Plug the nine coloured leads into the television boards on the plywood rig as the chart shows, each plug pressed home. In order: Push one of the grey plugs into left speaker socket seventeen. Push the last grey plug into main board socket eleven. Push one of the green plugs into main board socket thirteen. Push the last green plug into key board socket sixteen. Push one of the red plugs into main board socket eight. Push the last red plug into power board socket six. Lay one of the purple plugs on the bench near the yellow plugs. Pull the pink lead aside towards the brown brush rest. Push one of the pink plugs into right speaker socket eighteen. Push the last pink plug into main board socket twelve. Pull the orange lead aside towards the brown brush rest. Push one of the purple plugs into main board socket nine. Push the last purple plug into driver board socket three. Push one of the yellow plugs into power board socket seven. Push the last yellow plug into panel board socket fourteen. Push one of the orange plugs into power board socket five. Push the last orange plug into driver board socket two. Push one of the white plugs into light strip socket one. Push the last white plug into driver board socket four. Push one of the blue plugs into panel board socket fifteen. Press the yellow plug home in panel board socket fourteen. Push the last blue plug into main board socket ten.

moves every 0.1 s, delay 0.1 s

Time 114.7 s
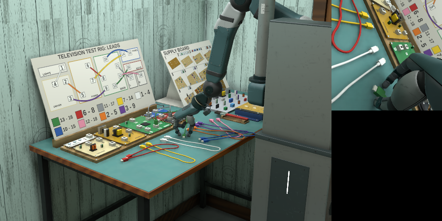C518 R520674695504598517403500524009t515530624i515564625m506544574e570537671

Rt500505500i500495500
Rt500504500i500495500
Rt500504500i501495500
Rt500504500i501494500
Rt500500499i500497499
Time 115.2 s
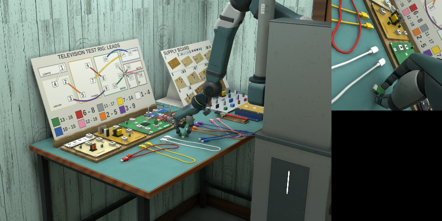C518 R520674695504598517403499524003t515534625i515561626m506544574e570537671

Rt501504499i501494498m500500499
R502502501496505501500t501505498i501493497m500500497
R502502502490515503500i501494498
R502502503485523505500m500500497
R502502504483526507500m500500497
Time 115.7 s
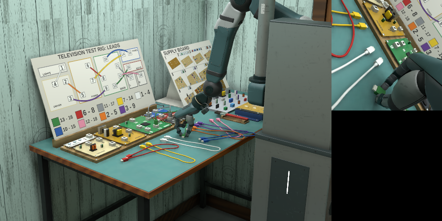C518 R520674695501600505409499541002t515534624i516559625m506544571e571537672

R503503504483528509500m500500497
R503503505483529512500m500500497
R503503506483529514500
R503504507484529517500m500500498
R503504506486527519500
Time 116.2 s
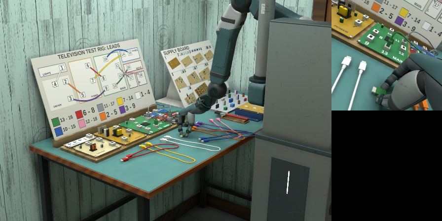C518 R520674696470593480444500583002t514534624i516559625m507544567e571540675

R504505506487524520500
R503506505489521521500
R503506505490518522500
R502506505492516523500
R502506505493514523500
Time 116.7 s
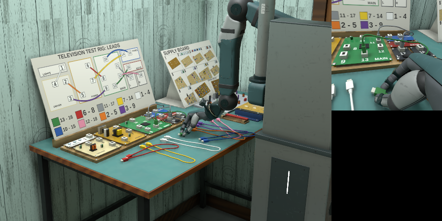C518 R520675698435574481472500596003t516534624i516559625m507544567e568550679

R503506505494512523500
R502506506495510523500
R502505505496507519500
hold
hold
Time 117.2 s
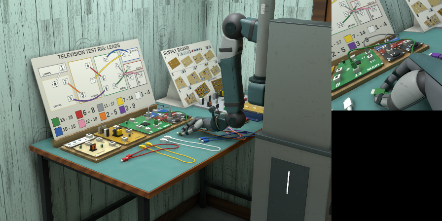C518 R520675700413547488486500599003t517533624i516558625m507544567e566565682

hold
R501501501500500500500t499509498i500495499
R501500501t499514496i501490497m500500499
R500492501t500519494i502485495m500500498
R500483501m500500497
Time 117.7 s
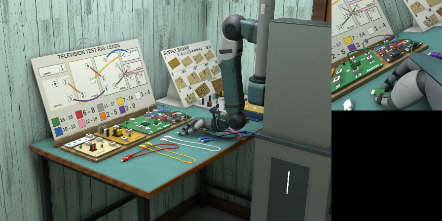C518 R520674701413547488486500599001t515535624i516558626m507544566e566564682

R500477500t501515495i502486495
R500478500t501509497i502491497m500501498
R500486500t500507498i501492498
hold
Rt501508498
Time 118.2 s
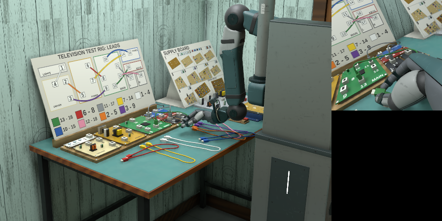C518 R520666701413547488487500599002t515535624i516559626m507545563e568556681

hold
R500497502500500499500
R500481517502500489500
R501464534504498477500
R503453544506496471500t501509497i502491497
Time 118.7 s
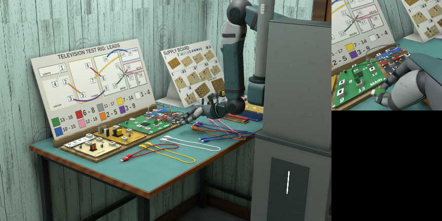C518 R520660708421560489486500599002t515535624i516559626m507545563e574543681

R505452545506493470500t501511497i502489496
R503453546507489470500t501512496i502488495
R503453546508485470500t501514495i502486495
R503454545510480471500t501516494i502485494
R503455545513475472500t502517494i503484494m500500499
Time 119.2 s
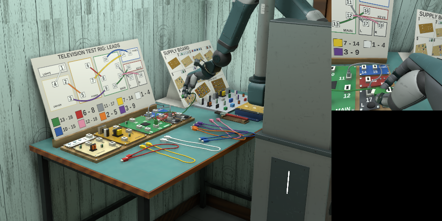C518 R524635733470594488460499592001t515535624i516559625m507545563e593518677

R503456544516470473500
R503459541516469476500i503483494
R502473526511479485500
R502490510
hold
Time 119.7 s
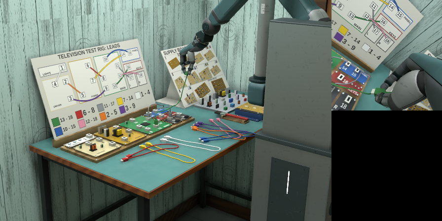C518 R526621747500600500431500572001t516535624i516559626m507545562e598515678

R501500500500500500500t501512496i502488496
Rt500507498i501493498
R500500500
B495500500
B483500501
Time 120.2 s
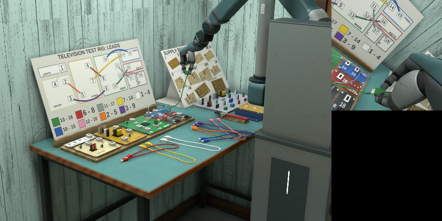C518 R526621747500600500431500572002t515535624i516559626m507545562e597515677

R499500498 B467500503
B453500506
B444500507
B440500507
B442499507
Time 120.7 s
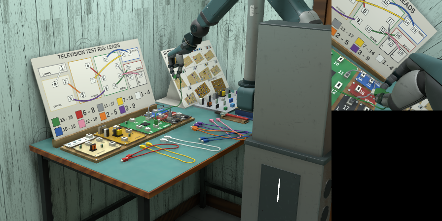C518 R506621724500600500430500571002t515535624i516559626m507545562e581515659

B449499507
B460500504
B474500501
hold
hold
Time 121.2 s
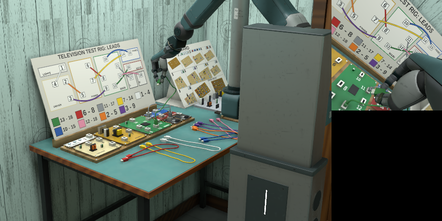C518 R495621711500600500429500570002t515535624i516559626m507545562e569515644

hold
hold
hold
R504514518502501500500
R508528538504501500500
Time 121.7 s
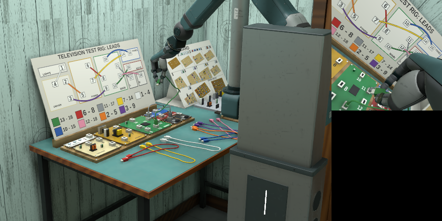C518 R496623713500600501429499570002t515535624i516559626m507545562e569516646

R510536548505501499500t501509497i501491497
R510535547506501499500t501511497i501489497
R510534544506501500500t502512496i502488496
R510534542506500500500t502514495i502486495
R507534536505500499500t502515495i503484494
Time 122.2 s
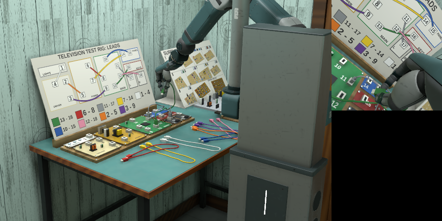C518 R501641736502599510430494571002t516535624i516559626m507545562e565532661

R504533528504500500500t502517494i503483493
R500531517503500500500
R498530510502499500500t501517494
R496529505t501514495i502486495
R496527501t500509497i501491497
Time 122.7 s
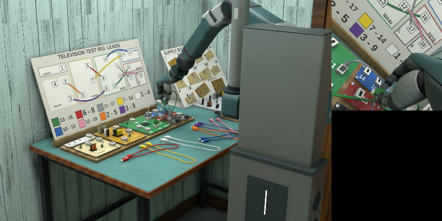C518 R501658745503599514429492570001t516535624i516558625m507545562e562547668

R497517500t500508498i501493498
Rt500507498i502492497
hold
R500499499t500508498
hold
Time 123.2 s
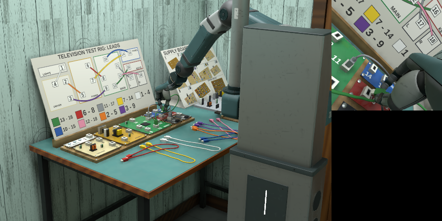C518 R500662745502599514429492570002t516534624i517558625m507545562e561551669

hold
R498501498502494495500
R497503496504488491500t500507498i500493498m500500501
R497504498503491493500
R498504500m500500502
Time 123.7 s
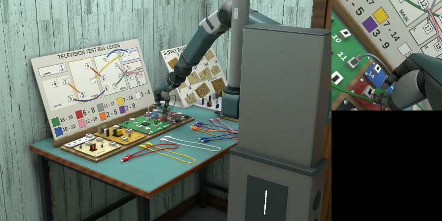C518 R499663745509598518422496562003t516534625i516559625m507545563e560552669

R498503502i501493498
R498503501t500506498
R500503499i501494498m500499501
R501501497
R499500496t500507498i501493498
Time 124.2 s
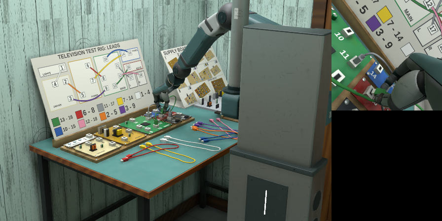C518 R499664745509598518422496562002t516534624i516559625m507544565e560553669

R496500495499500500500t500506499i501494499
R496500494498501501500m500500501
R496500495497503502500
R497500496496505503500i501493498
R497500496496506504500t501506498
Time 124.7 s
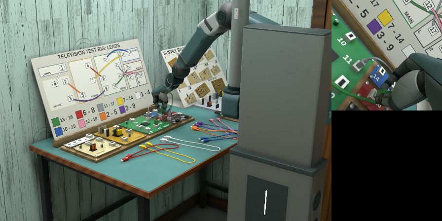C518 R497664742507599514424496565002t514534625i516559626m507544565e559553668

R498501498497504503500t501507498i501492498
R499501500499502501500
R501500501
R502500500
hold
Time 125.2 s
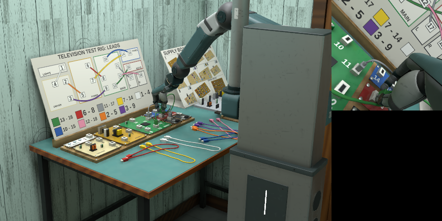C518 R497664742505599511427496568002t514534624i516559626m507544566e559552668

hold
hold
R499501500
R499501499
R500502498502497499500
R501502498503495498500t502509498i502491497m500500499
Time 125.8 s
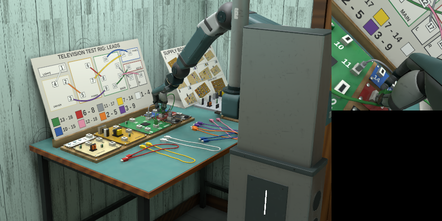C518 R497664742505599511427496568002t514534624i516559626m507544566e559552668

R501502499501500500500t502508498
R501502500498505503500t502509498i502490497m500501499
R500502501499504503500t502511497i501489496m500501499
R500503502502499500500t502512497i501488496m500501499
R500503500503496498500t502513496i502486495m500500499
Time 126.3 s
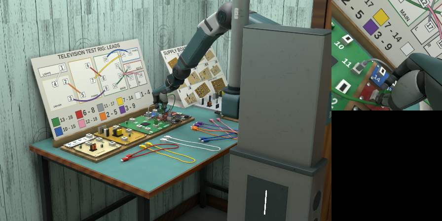C518 R497664742503599513427494568002t514534625i516558626m507545564e559553668

R501503498503496499500t502515495i502485495
R501504499501500501500
R501504501499503503500m500500499
hold
R500504501499502501500
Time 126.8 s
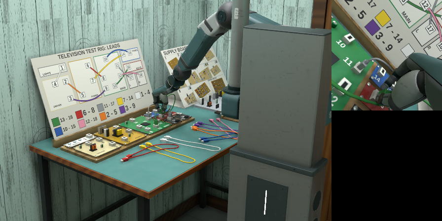C518 R497664742502599515427491567001t514535624i516558626m507545563e559552668

hold
hold
R499504500501498499500
R498505499502496498500t503518494i503482493
R500506499501499500500
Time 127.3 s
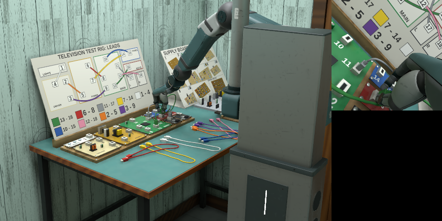C518 R497664742503599516426491567002t514535624i516558626m507545563e559553668

R502506500499503502500
R503506501499501501500
R503507500501498498500
R501507500500500499500
R500507500498503501500
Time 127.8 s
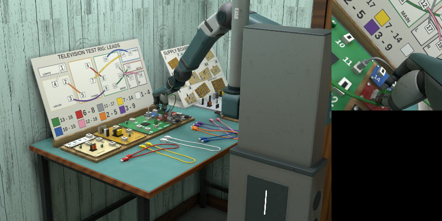C518 R497665742503598517425490566001t514535624i516558626m507545563e559553668

R499507500498501501500
R499508500500498499500
R500507500
R501507500500500500500
hold
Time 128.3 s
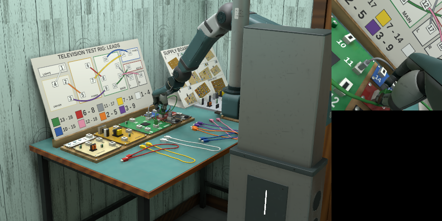C518 R497666742502599516426491566001t514535624i516558626m507545563e559553669

R501504500
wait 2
R500503500t503517495i503483494
R500502500t503515495i503485494
Rt502514496i502486495
R500502500
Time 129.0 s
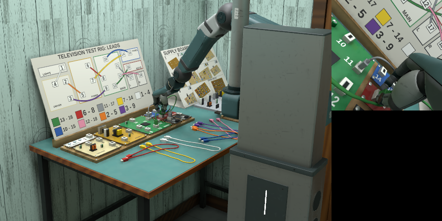C518 R497666742502599516426491567002t514535625i516558626m507545563e559553669

hold
Rt502513496i502487495
Ri502487496
Rt502509497i502491497m499500502
Rt501501499i500499499m499499504
Rt501496500i499504499m499499509
Rt501496500i499505499m500499507
Rt501496500i499505500m500500506
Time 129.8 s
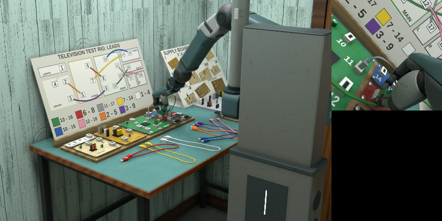C518 R497666742502599516426491567005t515532624i515561625m506544569e559553669

Rm500500505
Rt500499500i500501500m500500506
R499499499m500501506
R495495495500499500500i500499500m500501506
R492488491499498500500
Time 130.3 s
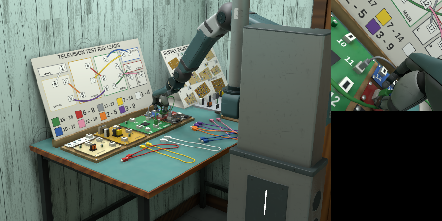C518 R496665741502599516425491566009t515530624i515564625m506544577e558553668

R491479490499498499500
R493470490498498498500m500500499
R494461493496498497500
R495459496494499495500m500499498
R497472499m500499498
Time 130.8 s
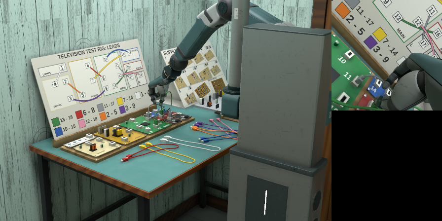C518 R493650737506599511424497564008t515530624i515563625m506544577e559542663

Rm500499498
Rm500500498
Rm500500498
B499500500
B492500500
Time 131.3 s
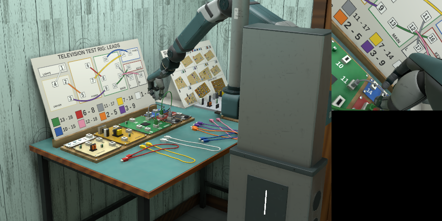C518 R493647737507599510424499564008t515530624i515563625m506544574e560541663

B478500498
B462500497
R499499497 B450500496
B443500496
B441500495
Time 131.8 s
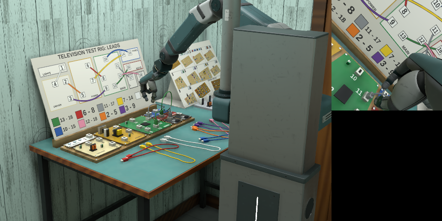C518 R482647722507599510424499565008t515530624i515563625m506544574e548541648

B444500495
B452500495
B465500496
B481500498
hold
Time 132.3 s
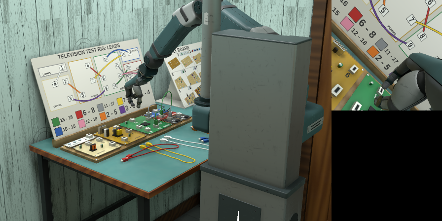C518 R470647707508599510425499566008t515530624i515563625m506544574e535541632

hold
hold
hold
hold
hold
